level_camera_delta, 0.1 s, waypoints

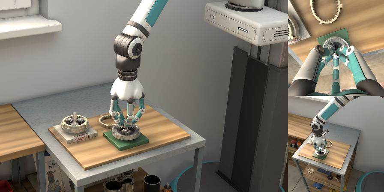R -28 725 1370, 0 100 1, 77 1 -63, 20, tips 0 -18 146, 16 -5 146, 10 14 146, -11 15 146, -17 -6 146. Camera 812, 2 42 91, 100 -4 0

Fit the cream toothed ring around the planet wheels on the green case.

R499482502500500500528t500484501i515495501m510514501r491513501l485495501
